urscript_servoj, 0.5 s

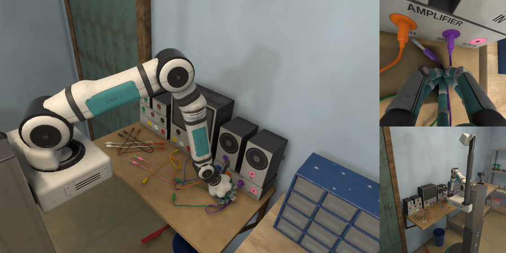R joints 28 63 104 0 -22 108, 595 -287 16, 51 -27 -82, -67 -72 -18, 6, tips 0 -12 145, 10 -4 145, 7 9 145, -6 9 145, -9 -3 145. Torso joints 894. Base. Camera -96 -623 853, 63 55 -55, 69 -72 7
servoj([0.4930, 1.0942, 1.8167, -0.0042, -0.3811, 1.8838])
rq_move(245)
set_thumb([0.000, -0.012, 0.145])
set_index([0.010, -0.004, 0.145])
set_middle([0.007, 0.009, 0.145])
set_ring([-0.006, 0.009, 0.145])
set_little([-0.009, -0.003, 0.145])
set_torso([0.894])
set_base([0.000, 0.000, 0.0000])

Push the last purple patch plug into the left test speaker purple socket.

servoj([0.4922, 1.0416, 1.8507, -0.0039, -0.3629, 1.8844])
rq_move(227)
set_thumb([0.000, -0.019, 0.146])
set_index([0.017, -0.006, 0.146])
set_middle([0.011, 0.015, 0.145])
set_ring([-0.011, 0.015, 0.146])
set_little([-0.017, -0.006, 0.146])
set_base([0.000, 0.000, 0.0001])
